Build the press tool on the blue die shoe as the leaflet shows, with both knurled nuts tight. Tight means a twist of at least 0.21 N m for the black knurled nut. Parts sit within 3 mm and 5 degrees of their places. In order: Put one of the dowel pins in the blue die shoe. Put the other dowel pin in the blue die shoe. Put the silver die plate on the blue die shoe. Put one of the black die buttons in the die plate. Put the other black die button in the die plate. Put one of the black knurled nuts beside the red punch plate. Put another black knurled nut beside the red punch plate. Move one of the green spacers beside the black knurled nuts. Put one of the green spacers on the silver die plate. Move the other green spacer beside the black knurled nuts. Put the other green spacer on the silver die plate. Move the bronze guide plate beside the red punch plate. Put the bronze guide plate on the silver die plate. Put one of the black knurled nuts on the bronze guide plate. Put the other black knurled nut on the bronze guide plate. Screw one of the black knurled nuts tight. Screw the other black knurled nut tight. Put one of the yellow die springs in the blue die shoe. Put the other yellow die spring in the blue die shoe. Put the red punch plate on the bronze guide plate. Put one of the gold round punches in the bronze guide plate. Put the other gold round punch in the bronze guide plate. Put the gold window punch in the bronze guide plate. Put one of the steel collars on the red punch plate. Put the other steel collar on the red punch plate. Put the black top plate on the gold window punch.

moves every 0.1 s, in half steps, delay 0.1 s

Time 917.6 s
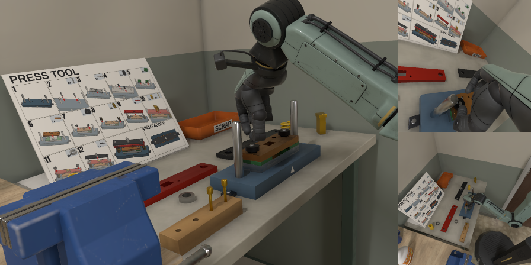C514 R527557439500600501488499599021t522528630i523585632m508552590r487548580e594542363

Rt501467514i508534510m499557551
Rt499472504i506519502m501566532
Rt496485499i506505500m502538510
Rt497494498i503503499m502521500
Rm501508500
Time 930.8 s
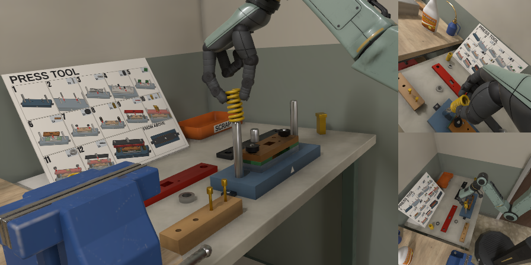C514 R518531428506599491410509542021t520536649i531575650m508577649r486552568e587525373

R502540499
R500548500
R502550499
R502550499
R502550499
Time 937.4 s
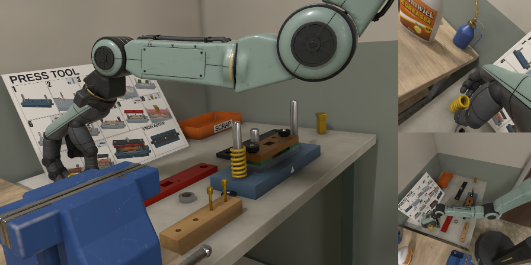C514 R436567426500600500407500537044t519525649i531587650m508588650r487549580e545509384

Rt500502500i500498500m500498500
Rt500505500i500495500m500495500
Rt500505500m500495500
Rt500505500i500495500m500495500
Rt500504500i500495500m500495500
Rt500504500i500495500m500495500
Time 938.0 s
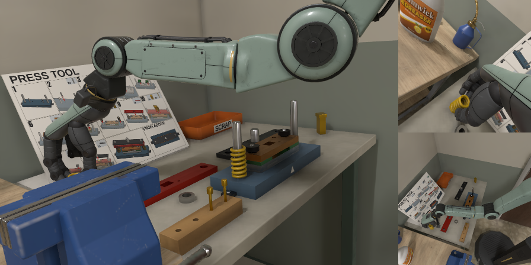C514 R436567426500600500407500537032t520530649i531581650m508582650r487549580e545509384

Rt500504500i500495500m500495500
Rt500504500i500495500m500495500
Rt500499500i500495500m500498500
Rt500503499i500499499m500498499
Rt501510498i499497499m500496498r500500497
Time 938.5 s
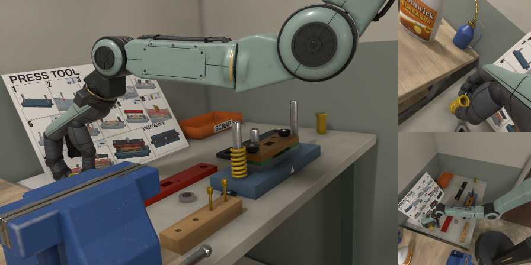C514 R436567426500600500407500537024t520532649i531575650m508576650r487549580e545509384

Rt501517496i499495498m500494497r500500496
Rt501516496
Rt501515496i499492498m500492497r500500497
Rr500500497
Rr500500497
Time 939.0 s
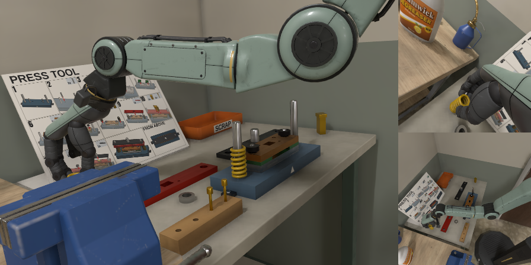C514 R436567426500600500407500537021t520535648i531576650m508576649r487549575e545509384

Rr500501497
R500496500t501515496r500501497
R500476500
R505454502m500493498r500501497
R531448511
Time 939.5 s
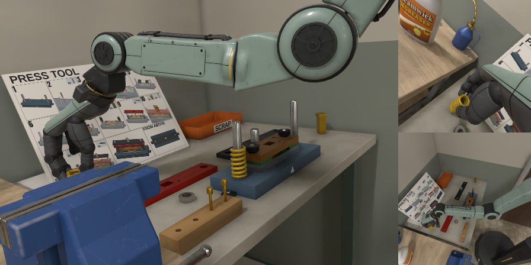C514 R436563426500600500407500537021t520535649i532575650m508575650r487550570e545509384

R559456523
R580464532500502500500r500501499
R592472536
R597476536
R595476537
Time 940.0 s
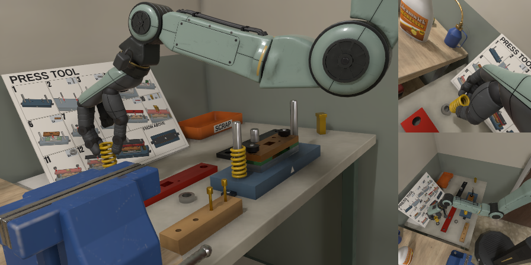C514 R455553433499600501408499538021t520535649i532575650m508575650r486551568e556515384

R594476539499502498500
R596476539
R595476537
R596476539
R596476539498502496500
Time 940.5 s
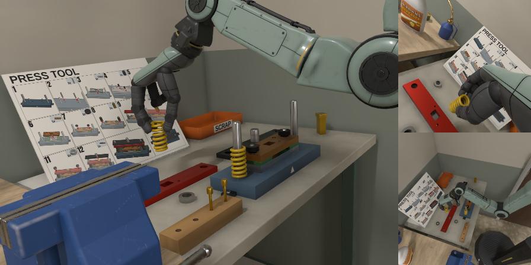C514 R483545445499600501408498539021t520535649i532575650m508575650r486551568e573521383

R595476537
R595476537499502498500
R596474539
R596474539
R596476539
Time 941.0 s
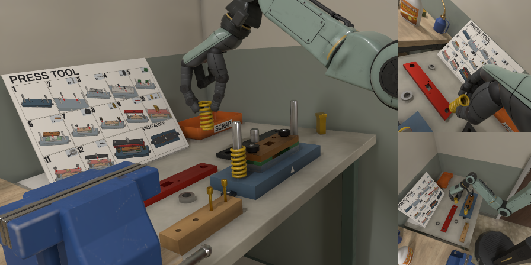C514 R507539454499600501409499540021t520535649i532575650m508575650r486551568e580523384

R596476539499502498500
R595476537
R595476537
R596474539499502498500
R596474539
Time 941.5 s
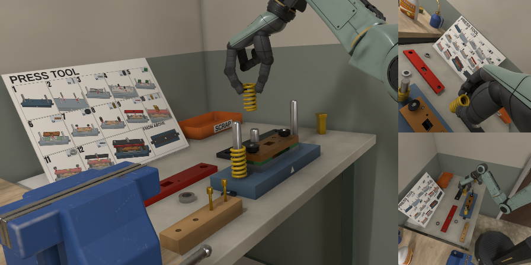C514 R532532465499600501409498541021t520535649i532575650m508575650r486551568e586522388

R593476537
R586478536
R575482530499502498500
R550498521
R526514511
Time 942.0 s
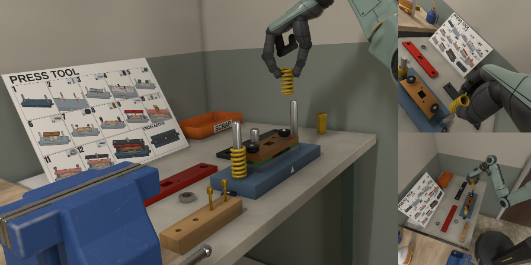C514 R555527474499600501410499543021t520535649i532575650m508575650r486551568e593520396

R510516504
R505508502
hold
hold
Rt502515496i498491497
hold
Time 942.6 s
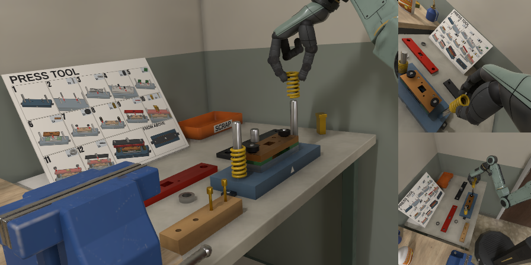C514 R558529475499600500410499543021t520535649i532575650m508575650r486551568e594521396

R500498500499500498500
R500500500497500497500
R498504501495500498500
R499506503495500498500
R499506503495500498500
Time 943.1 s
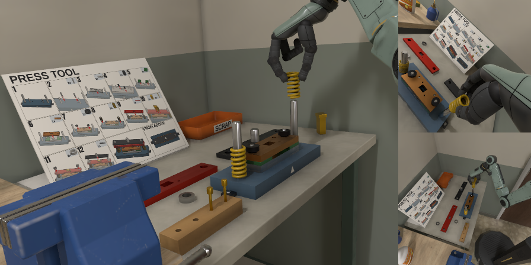C514 R557530475501600498410502543021t520535649i531575650m508575650r486551568e593520397

R501508502
R500514500
R502528499
R502544499
R500552500
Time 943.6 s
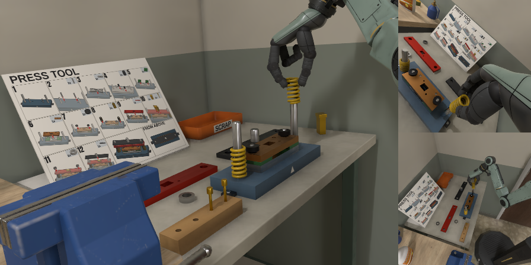C514 R557534475502600496410504543021t520535649i531575650m508575650r486551568e593520396

R499552498
R501552497
R502552499
R500552500
R500552500
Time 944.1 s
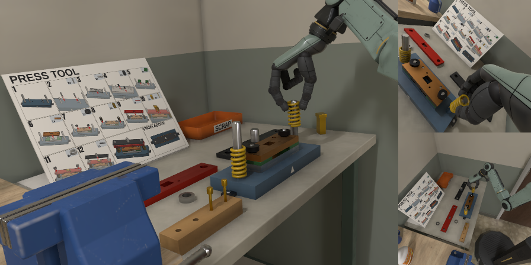C514 R558550475502600496410504543021t521535649i531575650m508575650r486551568e594523389

R500548500
R500540500
R500524500
hold
hold
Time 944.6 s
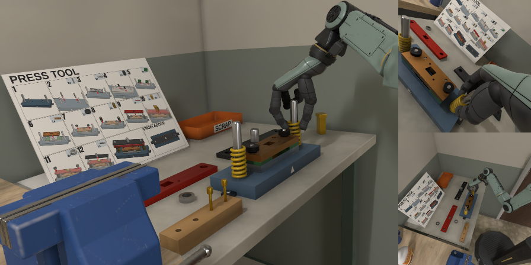C514 R558560475502600496410503543021t521535649i531575650m508575650r486551568e594523386

Rt500512497i498494498m500496498
Rt500504499i499498499m500499499
Rt500499500i500501500m500501500
hold
Ri500501500m500501500
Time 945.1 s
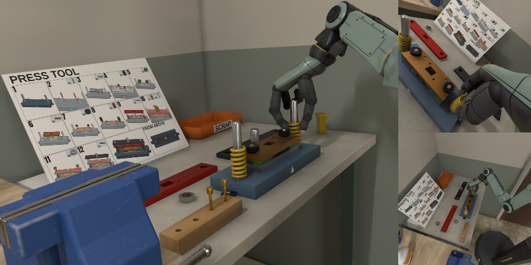C514 R558560475502600496410503543024t520533649i531576650m508576650r486551568e594523386

Rt500499500m500501500
Rt500497500i500503500m500503500
Rt500494500i500508500m500509500r500499503
Rt500493500i500509500m500509500r500498507
Rt499497500i500506500m500506500r500497508
Rr500499507
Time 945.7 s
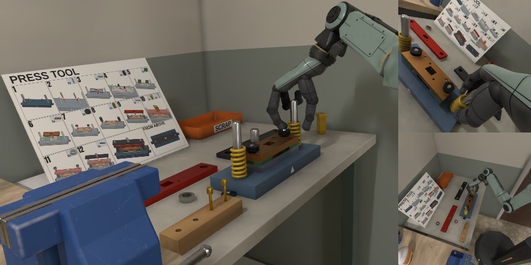C514 R558560475502600496410504543040t520526649i531585650m508585650r487550573e594523386

Ri499500500r500499505
R500496500r500500503
R500474500
R500450500r500500501
R500438500
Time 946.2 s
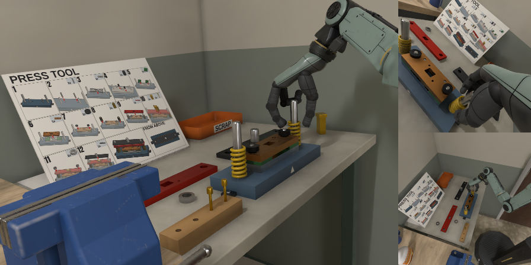C514 R558555475502600496410503543040t519526649i530586650m508586650r487548579e594523388

R500436500
R500434500
R500434500
R498432501
R498434501t500498500i500502500m500501500
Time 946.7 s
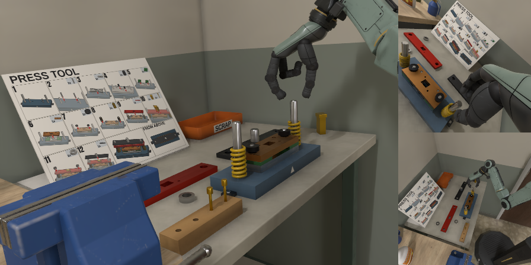C514 R558538475502600497410503543040t519526649i530586650m508586650r487548580e594521393

R495436498t500495500i500505500m500505500
R484444492497502499500t500492500i500508500m500508500
R453480476500506500500t500493500m500507500
R424518462500508500500
R407536454500508500500
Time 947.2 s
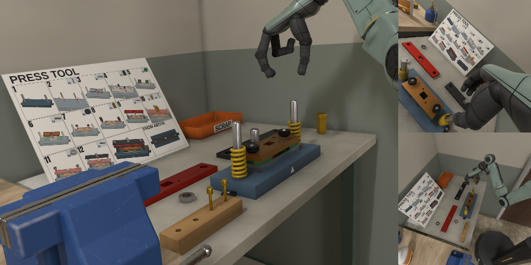C514 R550527472502600496411503545056t519519649i530594650m508594650r487548580e591519398

R407538452503508501500
R409538453503510501500
R409538453503510501500
R407538454503508503500
R407538454502508504500
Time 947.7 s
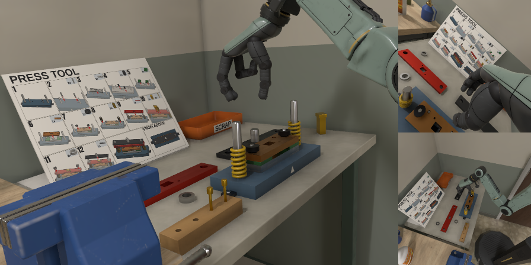C514 R525537458503600497415504553057t519518649i530594650m508595650r487548580e586523384

R409536453502510504500
R409536453503510501500
R409538453503508501500
R407538454502508504500
R407538454502508504500
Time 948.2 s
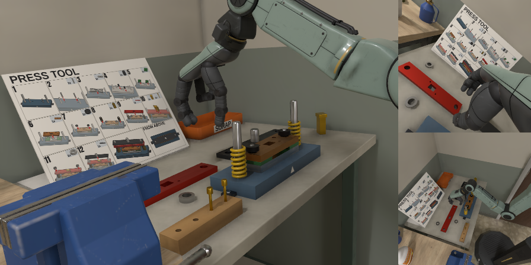C514 R500547445502600499420502560057t519518649i530594650m508595650r487548580e582524377

R410540455503508503500
R427550463503508503500
R447560472501506502500
R472554484
R490542496
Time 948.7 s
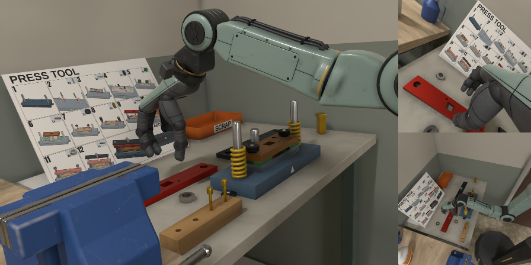C514 R480561435501600500425501566057t519518649i530594650m508595650r487548580e576524374

R498526501
R500512500
hold
hold
hold
R501520502501500502500
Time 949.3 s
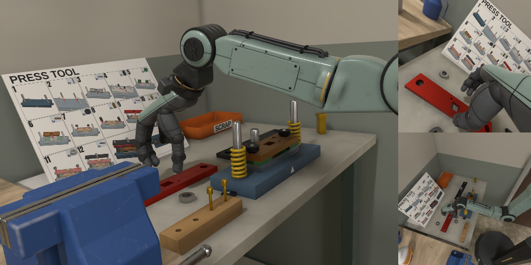C514 R480565435501600500424501566057t519518649i530594650m508595650r487548580e577524374

R501538502
R502542499
R500536500
R500530500
R500520500
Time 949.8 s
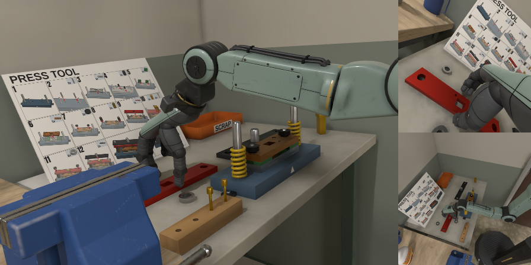C514 R480575435500600500424500566057t519518649i530594650m508595650r487548580e578524373

R502510499
hold
hold
Rt500504500i500499500m500498500
Rt500507500i500495500m500495500
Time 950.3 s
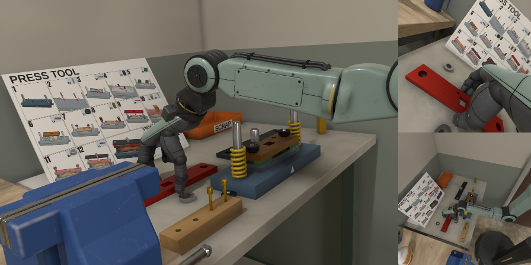C514 R480576435500600500425500566057t519518649i530594650m508594650r487548580e578524373

hold
Rt500505500i500495500m500495500
Rt500500499i500496500m500495500
Rt500501500i501500500m500499500
Rt501512498i500496500m500496499r500500498
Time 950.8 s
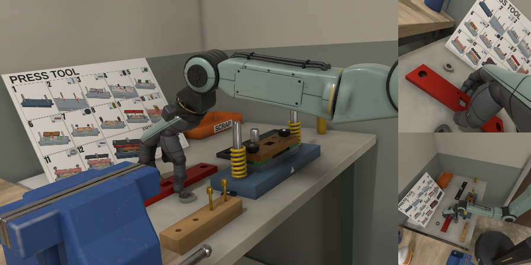C514 R480576435500600500425500566047t519522649i531589650m508588650r487548580e578524373

Rt502525495i499491498m500491497r500500496
Rt503532492i498486497m500487496
Rm499486496r500500496
Rt503531492i499484497m499485496r500500497
Rr500500497
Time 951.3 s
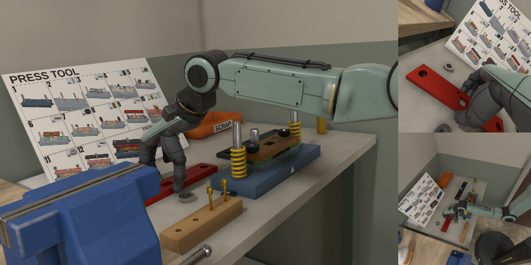C514 R480577435500600500424500566044t519525649i531588650m508588650r487548574e578524373

Rr500501497
hold
R500494500m500486495r500501497
R500486500
R498476501r500501497
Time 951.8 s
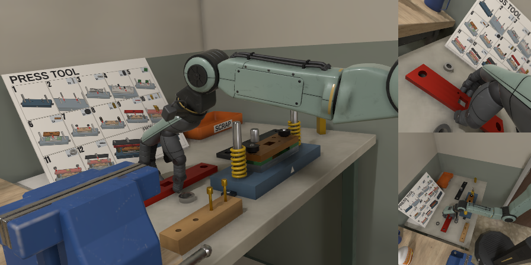C514 R480576435500600500425500566044t519524649i531587650m508588650r487549570e578524373

R500470500
R500452500
R503436501r500502499
R512432504
R529438508
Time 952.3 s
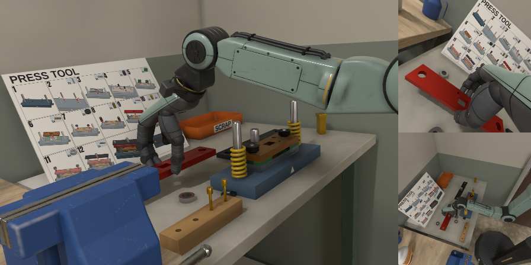C514 R480565435500600500424500566044t519524649i531587650m509588650r487551567e578524373

R546446511
R558456515
R563462517
R563464517
R563464517
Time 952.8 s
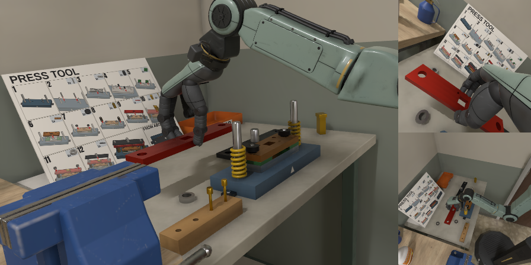C514 R494552439499600500425499566044t519524649i531587650m509588650r487552567e583525372

R561464518
R561464516
R563462517
R563462517
R563464517
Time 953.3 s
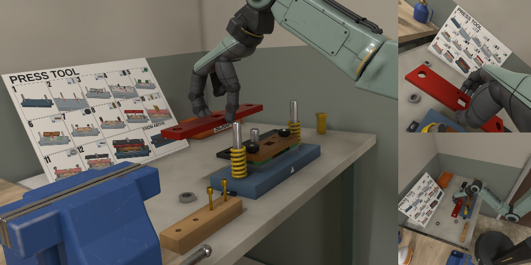C514 R511543444499600500424499566044t519524649i531587650m509588650r487552567e588526371

R563464517
R563462517
R561462516
R561466516
R561484518499498498500
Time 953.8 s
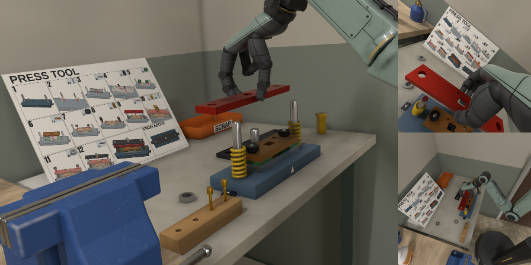C514 R528533449499600500424499565044t519524649i531587650m509588650r487552567e590526372

R554506517
R534522510
R514528503t504532491
R503520501
R500508500
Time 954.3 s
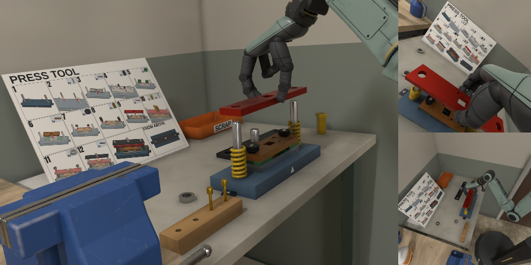C514 R538537451500600500424500565044t520524649i531587650m509588650r487552567e593526370

hold
hold
hold
R500504500
R500510500
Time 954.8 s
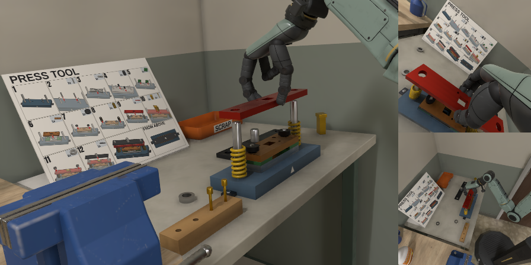C514 R538538452500600500424500565044t520525649i531588650m509588650r487552567e593526369

R500510500
R500508500
R502508499
R502506499
R500502500
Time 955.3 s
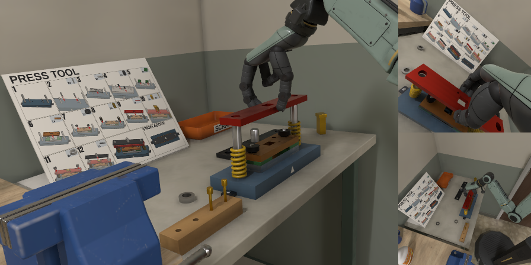C514 R538542452500600500424500565044t520525649i531588650m509588650r487552567e594526367

hold
hold
R500508500
R502520499498498501500
R502526499
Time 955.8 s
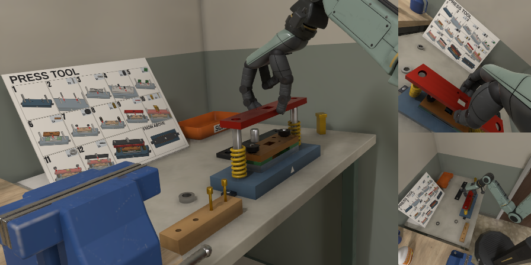C514 R538545452500600499423500564044t520525649i531588650m509588650r487552567e595526366

R500524500
R499524498
R499524498
R500520500
R500514500
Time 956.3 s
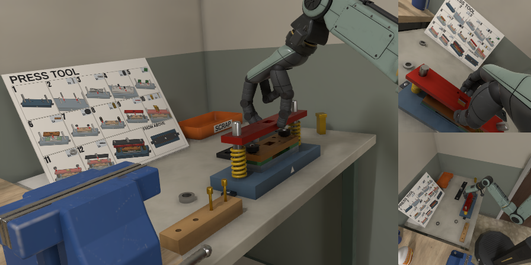C514 R538552452500600499423501564044t520525649i531588650m509588650r487552567e596526364

R500504500
hold
hold
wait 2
R500500500t501516497i499492498m499493498
Rt500501500i500499500m500499500
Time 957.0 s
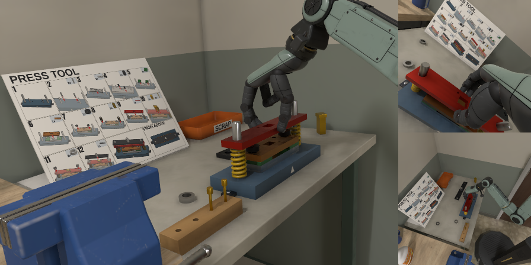C514 R538553452500600499423500564044t520524649i531588650m508588650r487552567e596526363

Rt500499500i500501500m500501500
hold
Rt500500499i500501500m500501500
Ri500501500m500501500
Rt500496500i500505500m500505500r500500501
Rt500493501i500506500m500506500r500498505
Rt500495501i499504500m500504500r500499506
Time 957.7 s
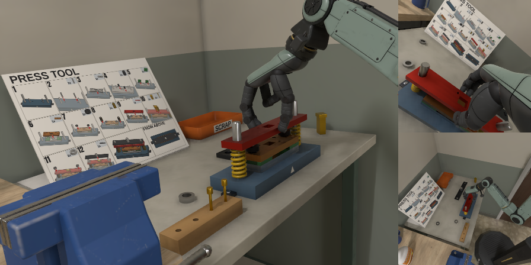C514 R538553452500600499423500564053t520520648i531593650m509593650r487552568e596526363

Rt500498500r500499506
R502486499t500501500r500499506
R502462499r500498505
R500436500i500499500r500498504
R499416498
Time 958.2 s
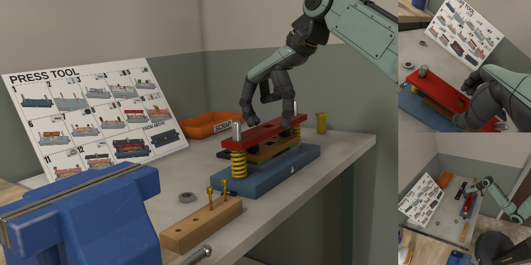C514 R538549452499600499423500564059t520517649i531595650m509595650r487549577e596526364

R488420481500508500500t499504500i500496500m500496500r500500502
R472442453500520500500t499507500i500493500m500492500r500500501
R464472433497528499500t500510500i500491500m500490500
R462498429498530501500t500511500i500490500m500489500
R464512433500528500500t500511500i500489500m500489500
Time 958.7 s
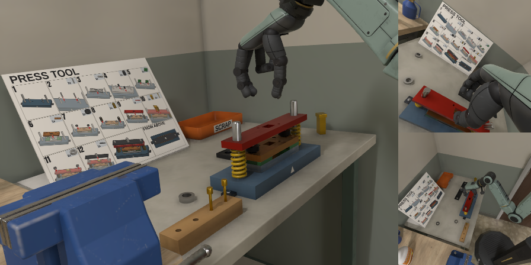C514 R533533443500600499432500574045t519524649i531588650m509588650r487548580e594526366

R466514438500526500500t500510500i500494500m500494500
R465514441500526500500t500505500i500494500m500494500
R465516441500526500500t500500499i500498499m500498499
R466516438498526501500t500506498i500494499m499495499r500500499
R466514438498526501500t500502500i500498500m500499500r500499500
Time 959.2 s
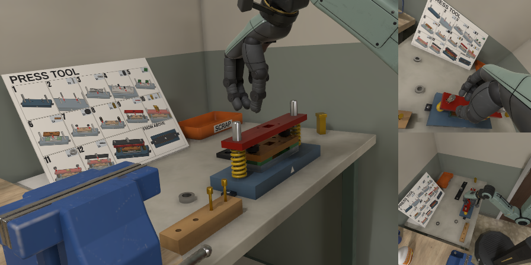C514 R524536425500600500454499589021t520536649i531577650m509576650r487548580e600526359

R464514439498526501500t500506499i500498500m500497499r500500499
R463514437498528501500t501510497i499495498m500495498r500500497
R462518433497530499500t500499500i500501500m500501500r500501500
R463532437497526499500
R469548446498522501500r500500502
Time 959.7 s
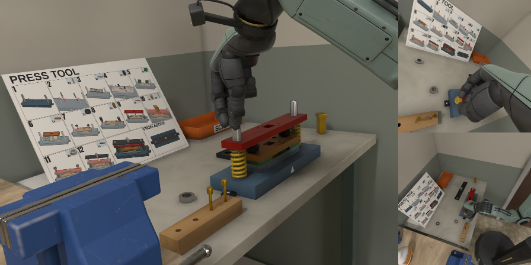C514 R514540408499600501480499598008t520544647i530571649m508571648r487548578e597526361

R482550466498514501500
R493542488497506499500
R499528498
R500512500
hold
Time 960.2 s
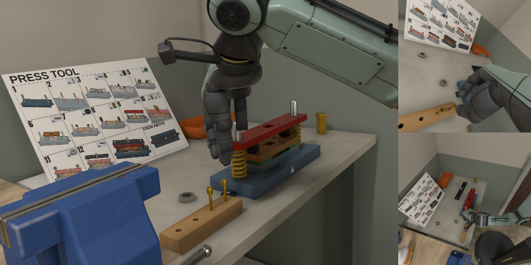C514 R510552400500600500492500600017t520538648i531575650m508575649r487548580e596526361

R500500500
hold
hold
R500520500
R498540501
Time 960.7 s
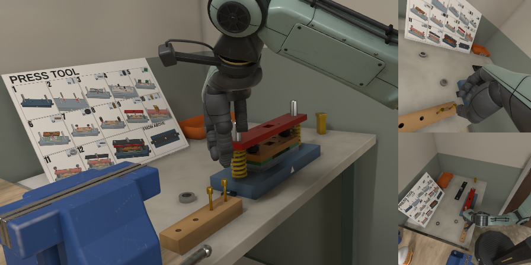C514 R509552400500600500491500600017t520538648i531575650m508575649r487548580e596526361

R500544500502502499500
R501538502
R500530500
R500520500
R500510500
